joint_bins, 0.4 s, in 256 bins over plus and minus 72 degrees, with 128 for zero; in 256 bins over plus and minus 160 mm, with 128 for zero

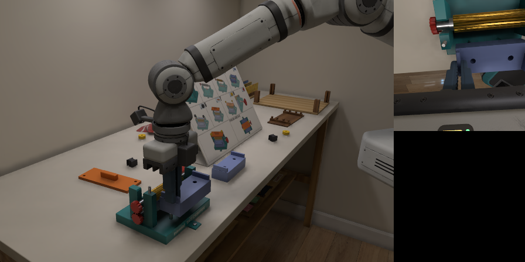R joints -86 63 56 1 62 49, 111 711 99, -1 -1 -100, 60 -80 0, 5. Torso joints 547. Base. Camera -431 866 437, 88 -33 -34, -34 -94 2

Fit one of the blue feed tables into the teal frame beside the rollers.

129 131 124 128 129 127 0 128 128 128 128
